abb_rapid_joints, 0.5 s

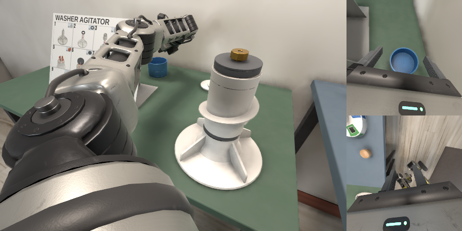R joints 117 50 -91 108 -67 103 93, 390 -204 184, -1 0 -100, -54 -84 1, 43. L joints 100 65 -111 36 -131 81 88, 365 804 108, -30 74 -60, 93 37 0, 110. Torso joints 177. Base. Head 63 38. Camera 79 77 362, 36 70 -62, 89 -45 0
T_ROB_R: MoveAbsJ [116.5,49.8,-91.4,107.6,-67.3,103.0,92.7], vmax, fine, tool0;
T_ROB_R: g_MoveTo 43.2;
T_ROB_L: MoveAbsJ [100.0,65.5,-111.5,36.0,-131.1,80.7,87.7], vmax, fine, tool0;
T_ROB_L: g_MoveTo 109.8;
Set_torso [176.9];
Set_base [0.0,0.0,0.0];
Set_head [63.0,38.4];

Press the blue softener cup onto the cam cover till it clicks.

T_ROB_L: MoveAbsJ [90.9,60.0,-109.8,23.2,-126.0,72.9,85.7], vmax, fine, tool0;
